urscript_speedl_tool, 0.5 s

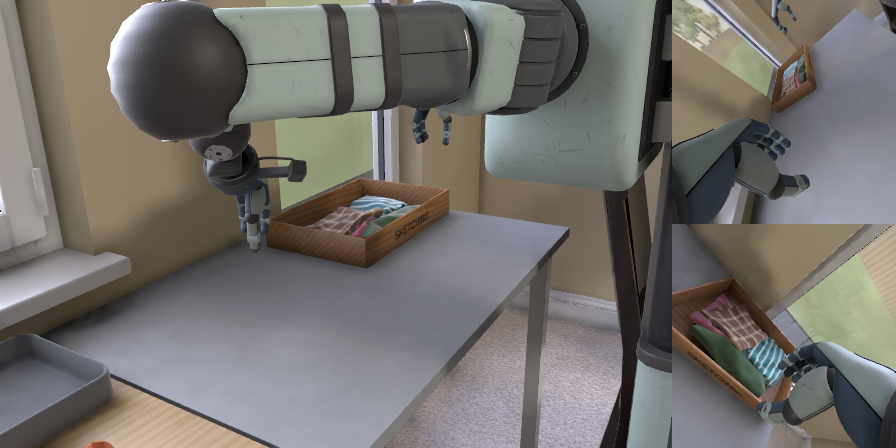R 189 272 1295, 3 100 -1, -77 3 64, 47, tips 12 10 104, 18 69 105, 3 69 105, -11 70 102. L -118 290 803, 1 100 9, -3 9 -100, 40, tips 12 -13 104, 18 -66 105, 3 -65 106, -10 -66 102. Base. Camera 1223, -1 33 94, 100 4 0

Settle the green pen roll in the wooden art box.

speedl(in_tool([0.005, -0.020, -0.008, 0.01, 0.01, 0.02]), a=5) # right
rq_move(22) # right
set_thumb([0.000, -0.022, 0.000]) # right
set_index([0.000, 0.024, 0.000]) # right
set_middle([0.000, 0.024, 0.000]) # right
set_ring([0.000, 0.024, 0.000]) # right
speedl(in_tool([0.000, 0.000, 0.000, 0.00, 0.00, 0.00]), a=5) # left
rq_move(129) # left
set_thumb([0.000, 0.000, 0.000]) # left
set_index([0.000, 0.000, 0.000]) # left
set_middle([0.000, 0.000, 0.000]) # left
set_ring([0.000, 0.000, 0.000]) # left
set_base([0.000, 0.000, 0.000])
